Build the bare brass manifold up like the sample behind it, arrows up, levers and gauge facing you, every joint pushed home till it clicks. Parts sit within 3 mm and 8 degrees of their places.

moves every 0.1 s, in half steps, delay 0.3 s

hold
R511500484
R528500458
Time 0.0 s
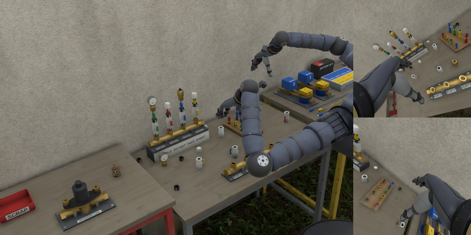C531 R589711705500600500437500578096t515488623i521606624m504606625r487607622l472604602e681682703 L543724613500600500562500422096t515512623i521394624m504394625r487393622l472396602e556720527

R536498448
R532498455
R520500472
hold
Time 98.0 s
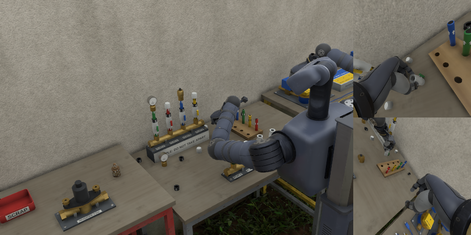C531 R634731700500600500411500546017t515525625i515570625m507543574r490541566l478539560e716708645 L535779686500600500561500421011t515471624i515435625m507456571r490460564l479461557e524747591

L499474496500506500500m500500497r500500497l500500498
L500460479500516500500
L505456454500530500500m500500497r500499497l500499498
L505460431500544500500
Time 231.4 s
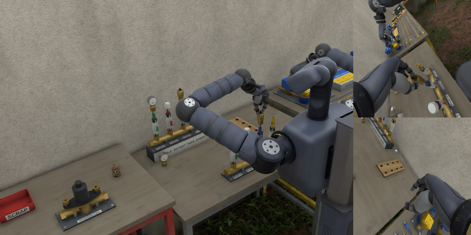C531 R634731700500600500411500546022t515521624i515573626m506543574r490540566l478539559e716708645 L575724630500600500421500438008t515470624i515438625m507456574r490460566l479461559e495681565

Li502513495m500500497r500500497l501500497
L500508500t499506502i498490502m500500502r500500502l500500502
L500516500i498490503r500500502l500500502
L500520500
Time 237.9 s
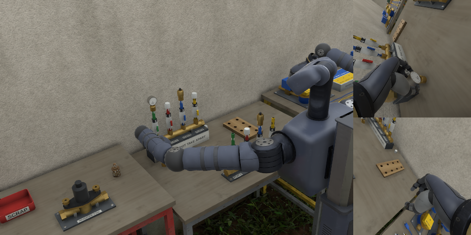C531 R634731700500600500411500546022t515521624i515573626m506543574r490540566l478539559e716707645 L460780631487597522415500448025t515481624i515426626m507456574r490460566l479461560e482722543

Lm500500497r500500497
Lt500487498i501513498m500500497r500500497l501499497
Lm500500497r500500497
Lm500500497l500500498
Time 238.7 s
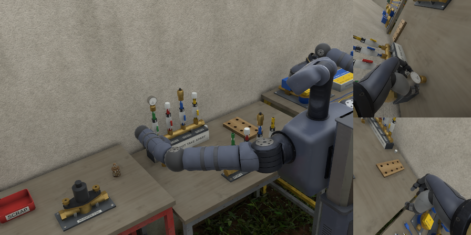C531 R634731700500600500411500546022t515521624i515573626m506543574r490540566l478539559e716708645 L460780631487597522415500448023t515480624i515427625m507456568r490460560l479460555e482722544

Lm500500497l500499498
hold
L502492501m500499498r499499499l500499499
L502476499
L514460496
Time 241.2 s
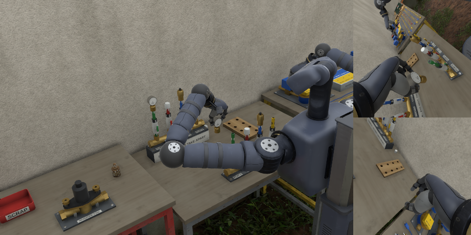C531 R634731700500600500411500546022t515521624i515573626m506543574r490540566l478539559e716707645 L529720610486597522419502442024t515480624i515427625m507455563r490457556l478458551e481696522

L521494493e502492507
hold
Lt500487498
hold
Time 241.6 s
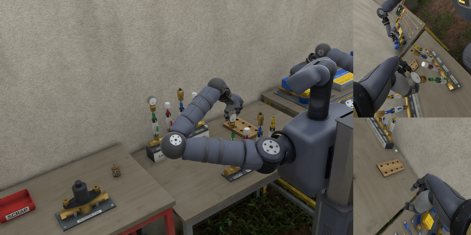C531 R634731700500600500411500546022t515521624i515573626m506543574r490540566l478539559e716708645 L542715607487597522419502441024t515480624i515427625m507455563r490457556l478458551e482692524

L500506500499500502500
L501520498499500504500
L501528496499500504500
L499526496501500504500
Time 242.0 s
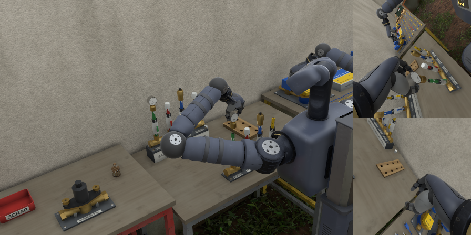C531 R634731700500600500411500546022t515521624i515573626m506543574r490540566l478539559e716708645 L542715607487597522419502441024t515480624i515427625m507455563r490457556l478458551e482692524

L499522498
L501520498499500502500
L501518498
L500518500
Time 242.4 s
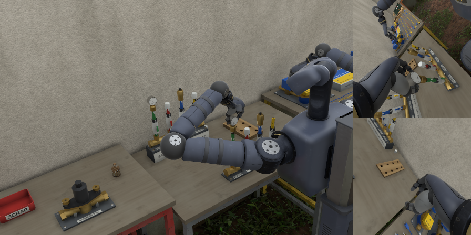C531 R634731700500600500411500546022t515521624i515573626m506543574r490540566l478539559e716708645 L542721606484596522419500441024t515480625i515427625m507455563r490457556l478458551e481694523

L500514500
hold
hold
hold
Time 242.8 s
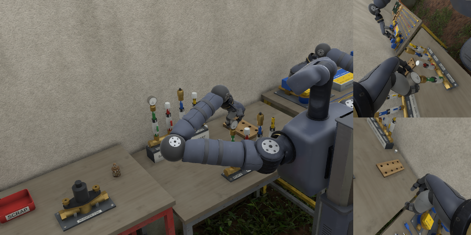C531 R634731700500600500411500546022t515521624i515573626m506543574r490540566l478539559e716708645 L542725606483596521419499441024t515480625i515427625m507455563r490457556l478458551e481695523

L500508500t500493499i501506499
L500514500t499500500i500501500
L500510500t500502500i500498500
L500498500t500503500i500497500
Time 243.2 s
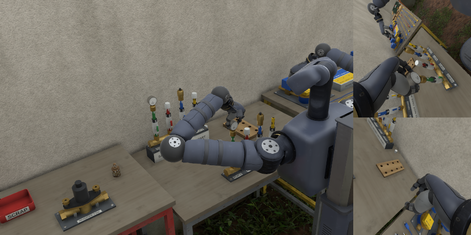C531 R634731700500600500411500546022t515521624i515573626m506543574r490540566l478539559e716708645 L542726606483596522419499441024t515480625i515427625m507455563r490457556l478458551e481695523

L500472500t500503500i500496500
L500448500t500505500i500495500m500501503r500501502l500501501
L499444502495500496500m500501507r500500504l500502504
L499456504490500491500t501502500i500498500m500502507r500501504l500501503e504478514
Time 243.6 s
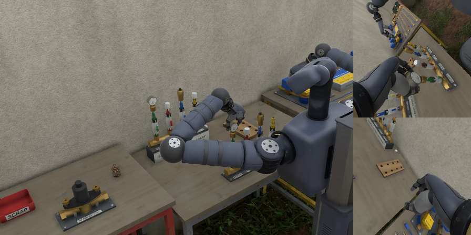C531 R634731700500600500411500546022t515521624i515573626m506543574r490540566l478539559e716708645 L542725606483596522419499441028t514483625i515424625m507455563r490457556l478458551e481695523

L496476505482500484500m500501507r500503504l501501506
L496492507474500480500m499500505r500503504
L496512507474500482500r500501504l501501504
L496522507481500486500m500500502r500499503l500500502
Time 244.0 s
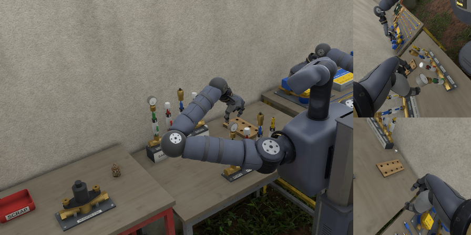C531 R634731700500600500411500546022t515521624i515573626m506543574r490540566l478539559e716707645 L542716606489598514419500441033t515486625i515420625m507457570r490458560l478460555e482691526

L497516503490500491500m500500501r500500502l500500501
L500504500497500497500r500500502
L501500498
Lt500496500i500504500
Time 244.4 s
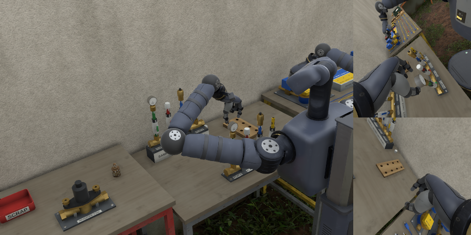C531 R634732700500600500411500546022t515521624i515573626m506543574r490540566l478539559e716707645 L541719607500600500419500441033t515486625i515420625m506457574r490459564l478461559e481693530

Lt500495500i500505500
Lt500495500i500505500
Lt500495500i500505500
Lt500496500i500505500
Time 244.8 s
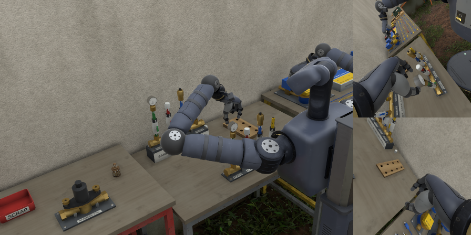C531 R634731700500600500411500546022t515521624i515573626m506543574r490540566l478539559e716707645 L542719607500600500419500441029t515484625i515423625m506457574r490460566l478461559e481693530

Lt500496500i500505500
Lt500495500i500505500
Lt500495500i500506500
Lt500495500i500506500
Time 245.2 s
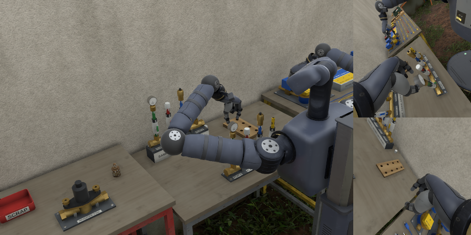C531 R634731700500600500411500546022t515521624i515573626m506543574r490540566l478539559e716707645 L542719607500600500419500441021t515479625i515428626m506457574r490460566l478461559e481693530

Lt500495500i500506500
Lt500495500i500506500
Lt499495500i500506500
Lt500495500i501506500
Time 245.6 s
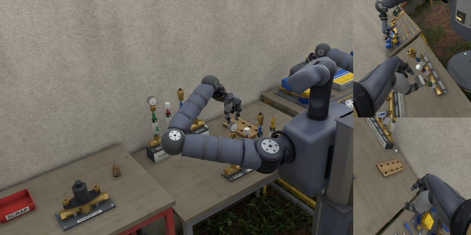C531 R634731700500600500411500546022t515521624i515573626m506543574r490540566l478539559e716707645 L541719607500600500419500441012t515473625i515435626m506457574r490460566l478461559e481693530

Lt500494500i501506500
Lt500494500i501506500
Lt500494500i501506500
Lt500494499i501506499
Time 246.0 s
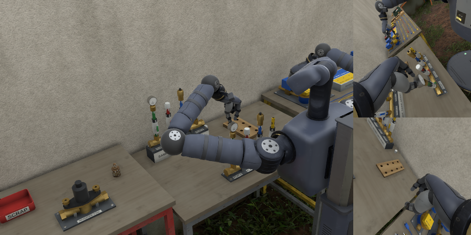C531 R634731700500600500411500546022t515521624i515573626m506543574r490540566l478539559e716707645 L541719607500600500419500441003t515467625i516442626m506457574r490460566l478461559e481693530

Lt500494499i500504499
Lt500497499i500504499
L500508500t501493497i501508497m500500499r500500499l500500499
L500516500t500496498i501506498m500500497r500500497l500500497
